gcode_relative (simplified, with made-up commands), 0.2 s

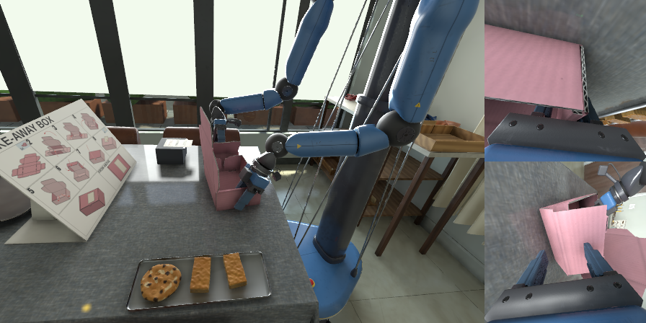R 451 -171 85, 10 84 -54, -2 54 84, 70. L 449 99 26, 52 2 -85, -4 100 0, 38. Base. Camera 626 643 489, -28 -83 -48, -96 28 7

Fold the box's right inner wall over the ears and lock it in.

T1 G91 G1 X-0.7 Y22.2 Z3.4 A3.1 B0.6 C0.5 S69.9
